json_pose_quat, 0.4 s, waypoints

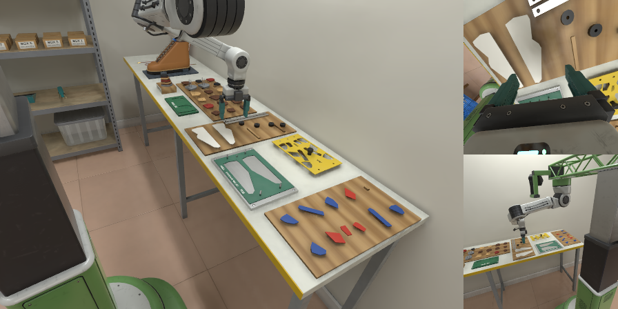R 621 287 964, -1 0 -100, 96 -29 -1, 94. Base. Camera 20 -512 1450, 50 66 -57, 82 -57 5
{"arm": {"position": [0.621, 0.287, 0.964], "rotation": [0.005, -0.802, -0.597, 0.005], "gripper": 0.094}, "base": [0.000, 0.000, 0.000]}

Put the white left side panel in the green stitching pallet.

{"arm": {"position": [0.617, 0.325, 0.975], "rotation": [-0.001, -0.747, -0.665, -0.002]}}
